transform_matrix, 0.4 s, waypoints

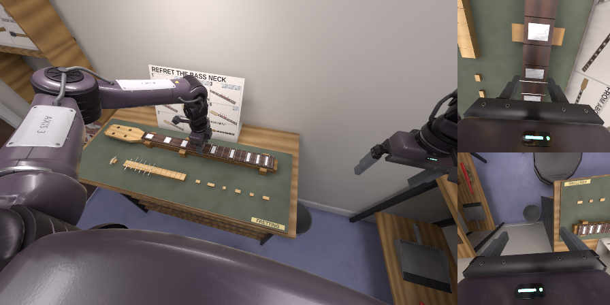R 419 -292 304, 0 0 -100, 0 100 0, 110. L 543 253 70, 0 0 -100, 100 1 0, 59. Base. Head 16 54. Camera 126 19 680, 56 16 -82, 27 -96 0
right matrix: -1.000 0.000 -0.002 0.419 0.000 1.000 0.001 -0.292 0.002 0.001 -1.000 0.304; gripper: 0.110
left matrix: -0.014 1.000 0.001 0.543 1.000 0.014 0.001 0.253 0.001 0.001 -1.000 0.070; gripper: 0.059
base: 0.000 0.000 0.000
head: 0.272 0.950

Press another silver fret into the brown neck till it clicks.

right matrix: -1.000 0.000 -0.003 0.420 0.000 1.000 0.002 -0.292 0.003 0.002 -1.000 0.304
left matrix: -0.012 1.000 0.008 0.543 1.000 0.012 0.003 0.253 0.003 0.008 -1.000 0.064; gripper: 0.050
base: 0.000 0.000 0.001
